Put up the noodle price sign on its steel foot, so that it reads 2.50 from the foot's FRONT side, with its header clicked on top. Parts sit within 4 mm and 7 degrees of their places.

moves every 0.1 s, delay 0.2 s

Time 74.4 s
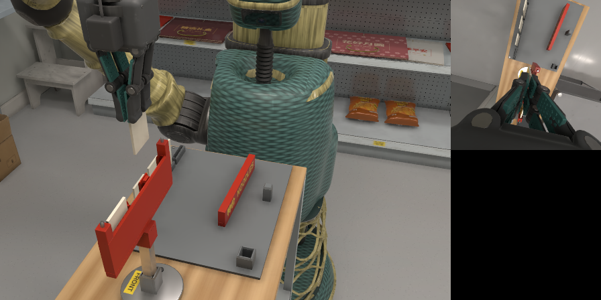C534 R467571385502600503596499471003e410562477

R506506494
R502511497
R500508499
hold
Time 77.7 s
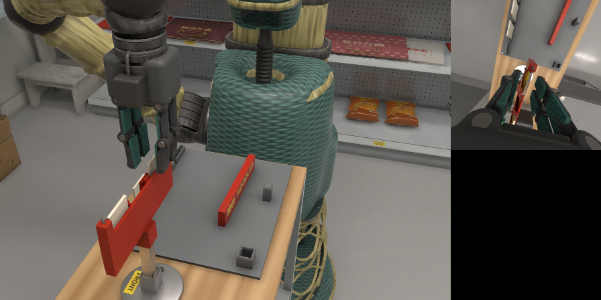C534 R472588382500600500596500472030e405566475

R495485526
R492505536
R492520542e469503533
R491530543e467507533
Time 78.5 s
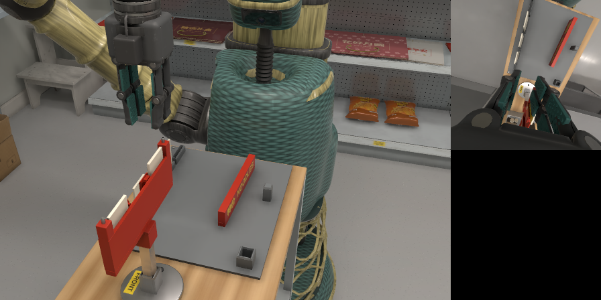C534 R467588407500600499596500472030e392566494

R494543533
R495545527
R496544522
R497540514
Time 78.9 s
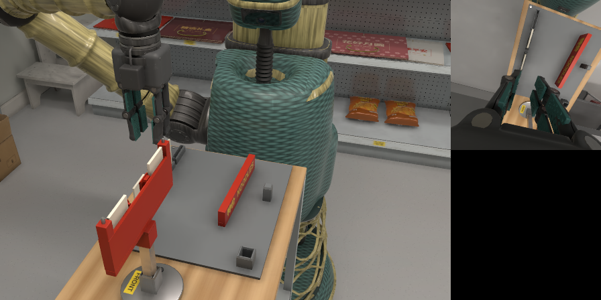C534 R464606423500600499596499472030e379573505

R498533507
R500524503
R500516501e498502501
R500508500
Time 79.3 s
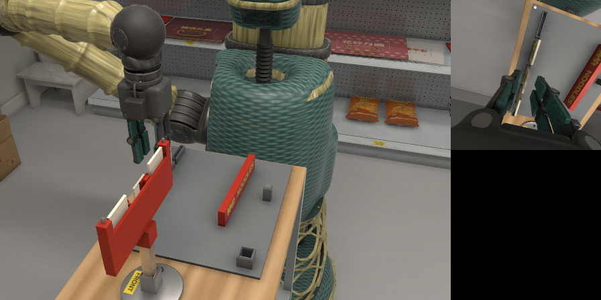C534 R462624430500600500596499472030e372579508

hold
hold
R501499500500500500470
hold
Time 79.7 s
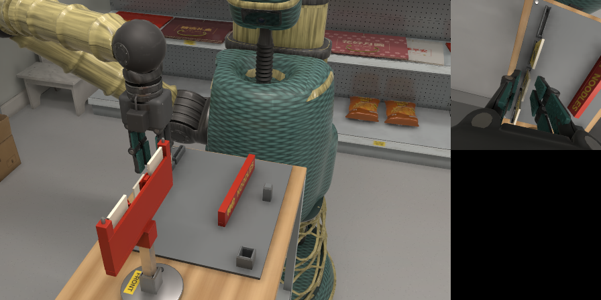C534 R462628430501600500596499472030e371580508

hold
hold
hold
hold
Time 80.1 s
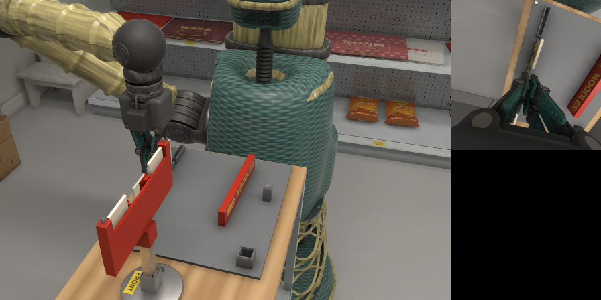C534 R462628430501600500596499472003e371580508

R500499500
R500491500
R501481500
R501467499
R501457497
R501450494
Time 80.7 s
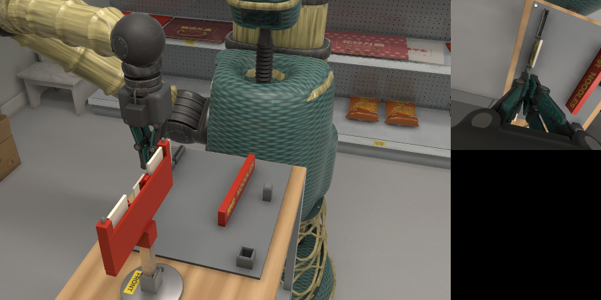C534 R462624430501600500596499472003e372579509

R502448490
R503448483
R503450477
R504454470
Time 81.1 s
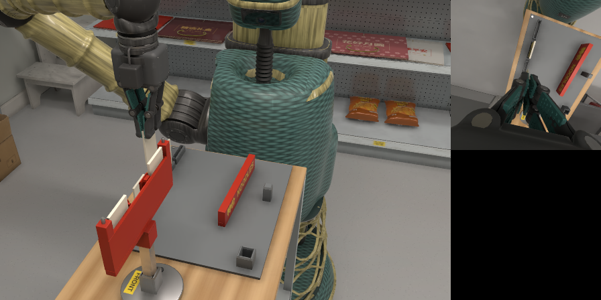C534 R462603428501600500596499472003e378573508

R505459465
R505467458e531485472
R505473453e533487469
R505479449
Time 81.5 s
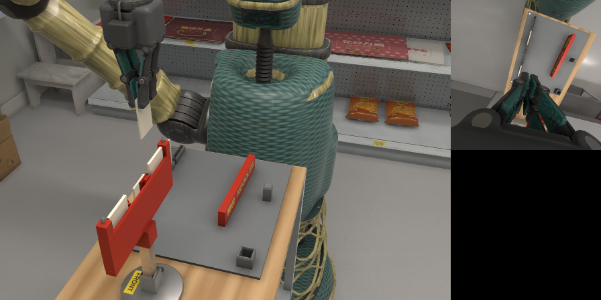C534 R464583416501600500596499472003e388566500

R506483447
R506485446
R506487447
R505491451
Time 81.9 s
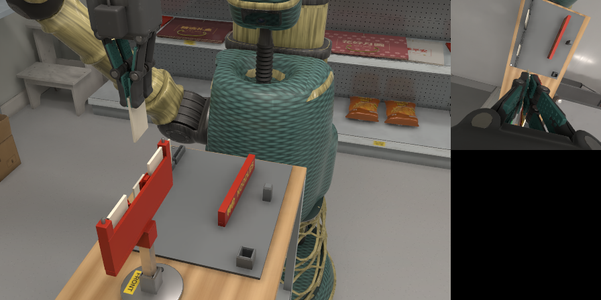C534 R465573395501600501596499472003e402562485

R505494458
R504500470
R503506482
R500506492
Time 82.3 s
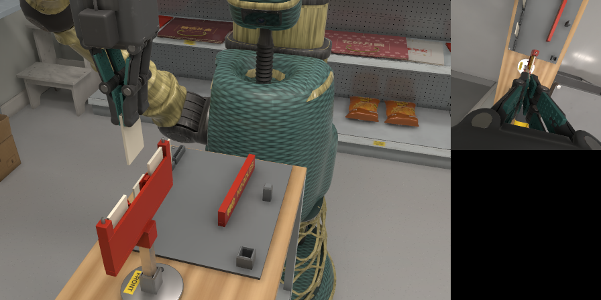C534 R467568374501600501596499472003e417563469

hold
hold
hold
R501503499
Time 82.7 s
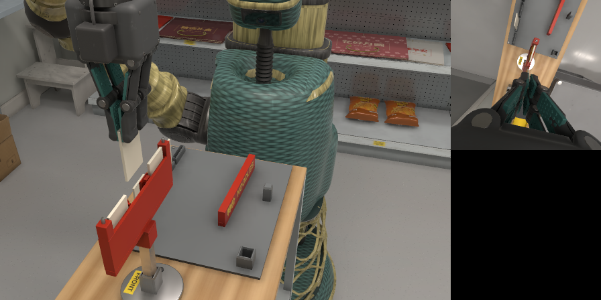C534 R468570369501600500596499472003e419564465

R501507499
R500515499e495501502
R500520500e491502503
R500519501
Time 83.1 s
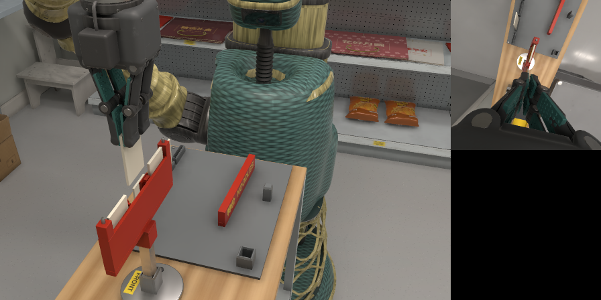C534 R468572369501600500596499472003e418565465

R500516500500501500500
R500518500
R500522500
R499524501
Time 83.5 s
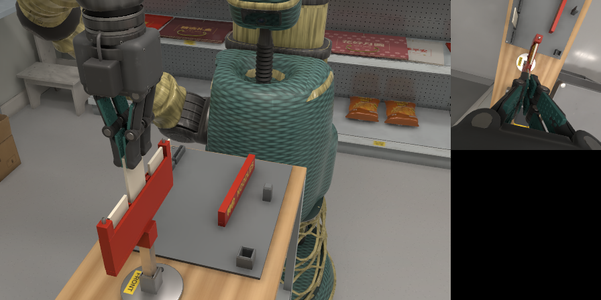C534 R468580369500600500596500471003e414566467

R500523501
R501517501500499500500
R501510500
R500504500
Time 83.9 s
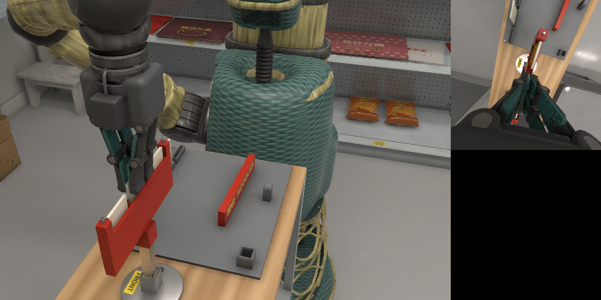C534 R468590369500600500596500471003e409569467

hold
hold
hold
R500501500500500500540
R500501500500500500540
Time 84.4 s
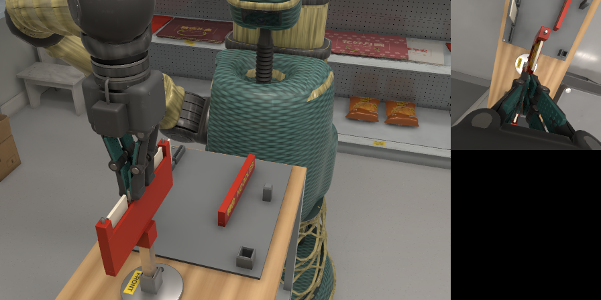C534 R468592369500600500596500472003e408569467

R500500500500500500540
R501499500500500500526
hold
hold
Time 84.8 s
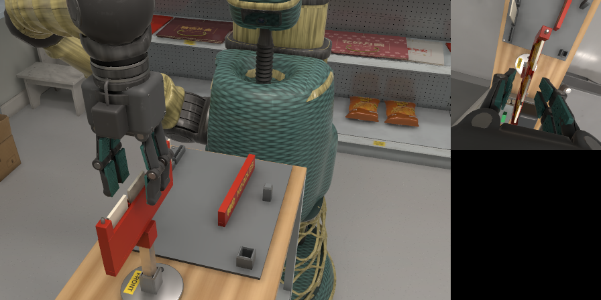C534 R468592369500600500596500472051e408570467

R500496501
R500487501
R504479505
R510476513
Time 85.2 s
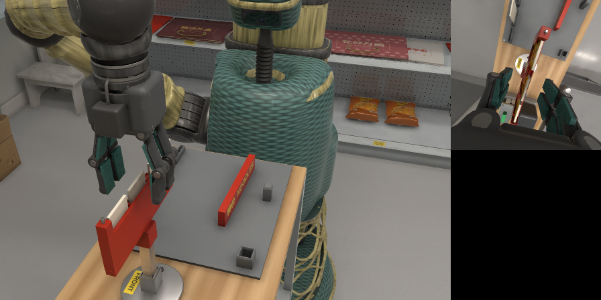C534 R468591369500600500596500472060e408569467

R516479525500501500500e506486516
R522488536
R527497544500501500500
R528503546
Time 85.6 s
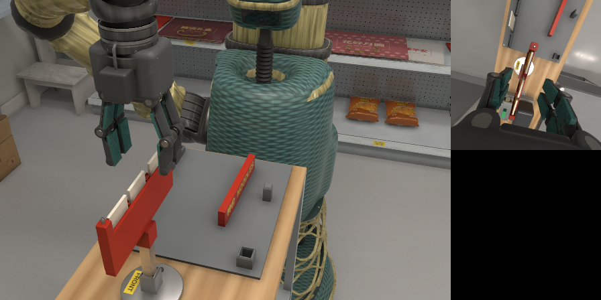C534 R472582375501600500596499472060e411565470

R528505547500501500500
R529507547e496489524
R528511546501501500500e497490523
R528516544501501499500e496493520
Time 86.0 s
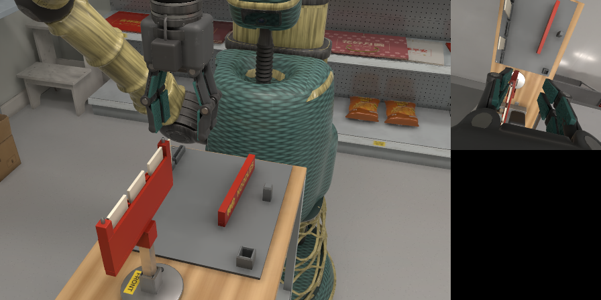C534 R483583394500600499595500470060e408561481

R526524541501501499500e495496517
R522532537501501499500e489504507
R519540531501501499500e484512494
R515546523501501499500e486512492
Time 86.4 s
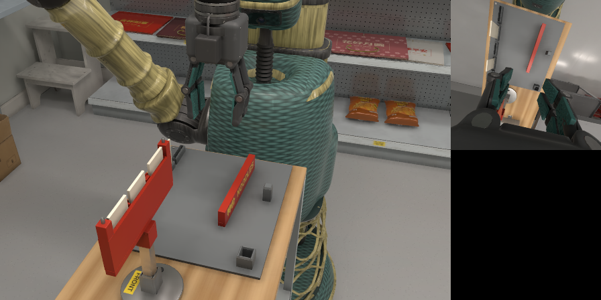C534 R495590414500600499595500469060e407557490

R511549518
R508549513
R504546507501501500500
R502540503
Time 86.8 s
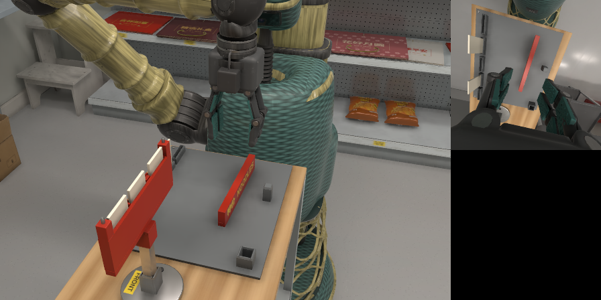C534 R502609425500600500595500467060e401561489

R501530502
R500521501
R500513500
hold
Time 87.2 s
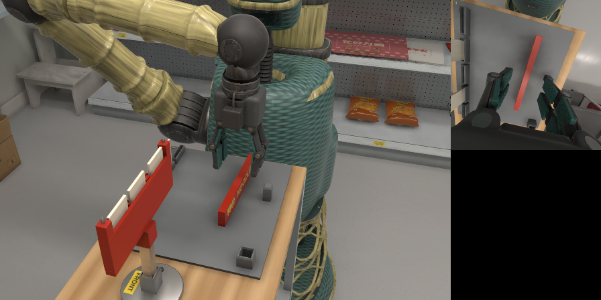C534 R503626427500600500594500467060e399564485

hold
hold
hold
R501507500
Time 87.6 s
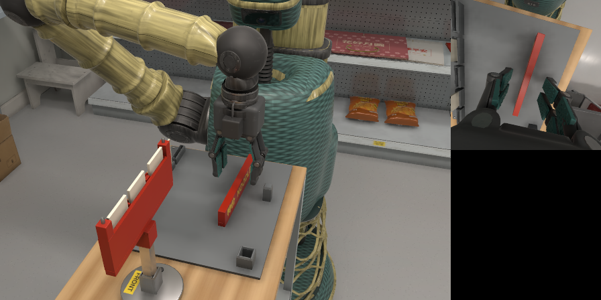C534 R503629427500600501594500467060e399565484

R501515500e500500499
R500520500
R500521500
R500518500
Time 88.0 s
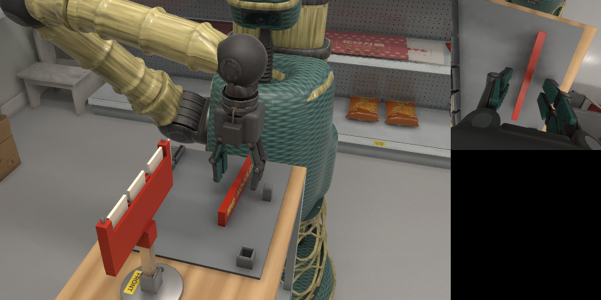C534 R503634427500600501594500467060e399565484

R500513500
R501506500
hold
hold
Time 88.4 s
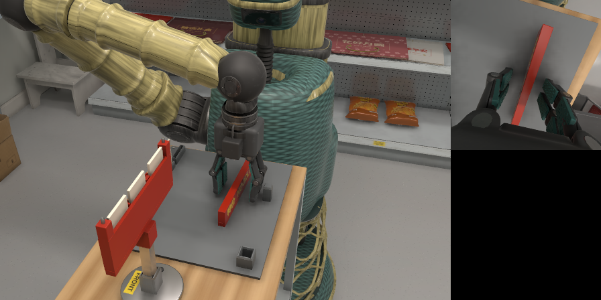C534 R503640427500600501594500467060e398567482

hold
R500500500500500499460
R500500500500500499460
R500500500500500500460
R500500500500500501460
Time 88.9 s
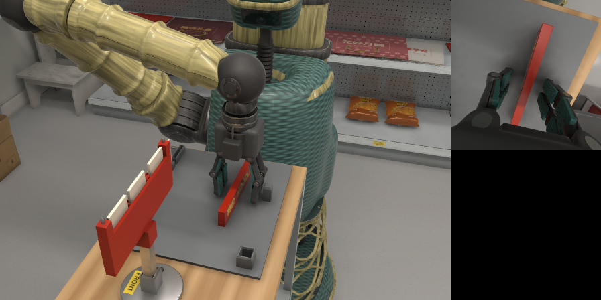C534 R503641427501600501594499467055e398567482

R500500500500500500479
hold
R500495500
R501486500
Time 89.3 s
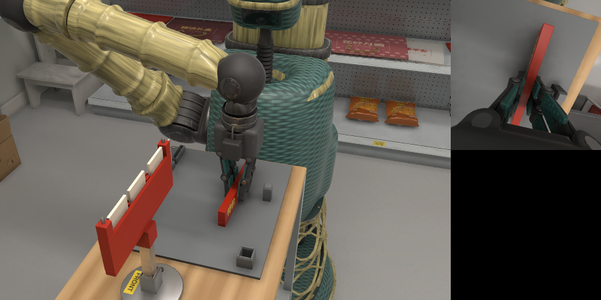C534 R503641427501600501594499467013e398567482

R500474500
R499461499
R498452497500499500500e505490512
R497448494
